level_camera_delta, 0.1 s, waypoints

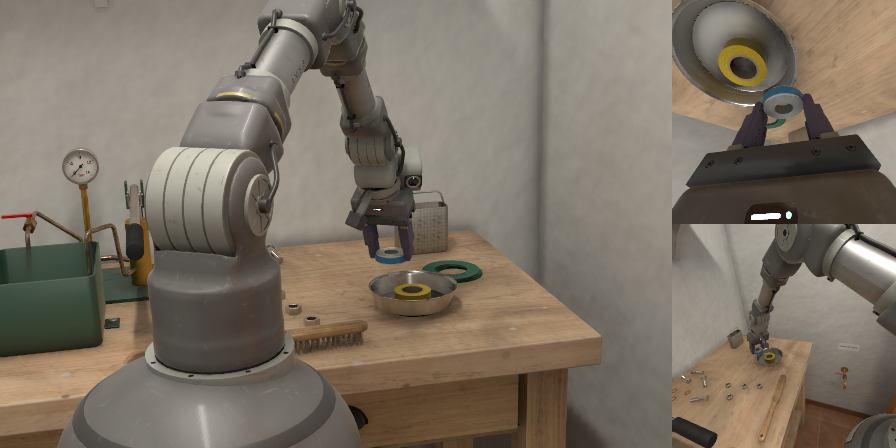R 76 518 1640, 14 92 37, -94 0 35, 51. Camera 609, -1 27 96, 100 4 0

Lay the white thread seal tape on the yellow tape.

R531513453500506501494
